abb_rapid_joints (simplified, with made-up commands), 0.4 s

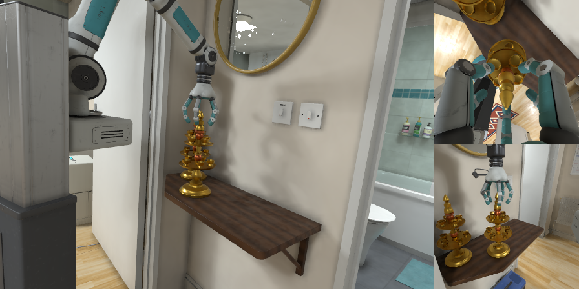R joints 19 10 115 0 55 110, 489 -143 307, -1 0 -100, -63 -78 0, 80, tips 0 -48 147, 46 -15 147, 29 39 146, -28 39 146, -46 -15 146. Torso joints 732. Base. Camera -397 -694 384, 87 46 -16, 48 -87 9
MoveAbsJ [18.6,10.0,115.2,0.2,55.2,110.5], v10, fine, tool0;
g_MoveTo 79.8;
Set_thumb [0.0,-48.0,146.5];
Set_index [45.5,-15.1,146.7];
Set_middle [28.5,38.6,146.5];
Set_ring [-28.1,38.5,146.4];
Set_little [-45.8,-15.1,146.2];
Set_torso [732.0];
Set_base [0.0,0.0,0.0];

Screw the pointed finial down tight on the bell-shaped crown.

MoveAbsJ [17.6,6.0,111.8,0.1,62.7,105.3], v150, fine, tool0;
g_MoveTo 80.1;
Set_thumb [0.0,-48.4,146.4];
Set_index [45.6,-15.3,146.6];
Set_middle [28.7,38.6,146.4];
Set_ring [-28.3,38.6,146.3];
Set_little [-45.9,-15.2,146.1];
